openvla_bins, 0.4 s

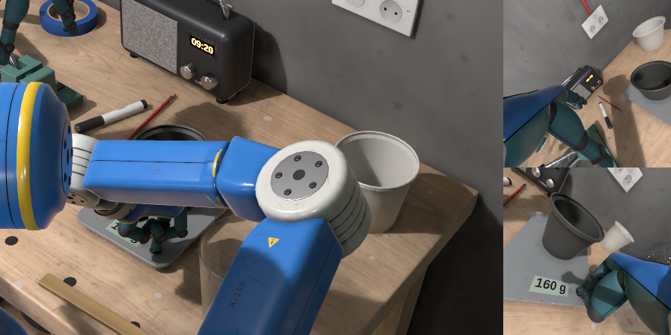R -135 110 1188, -6 74 67, 88 -27 39, 0, tips 21 44 80, 17 47 124, 6 44 74. L -305 -181 1198, -7 75 66, -67 46 -59, 96, tips 15 12 123, 21 -106 124, 4 -106 125. Camera 1790, 7 -75 -66

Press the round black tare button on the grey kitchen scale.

129 122 123 128 128 129 0 128 128 128 128 128 128 128 128 128 128 128 128 128 128 128 255 128 128 128 128 128 128 128 128 128
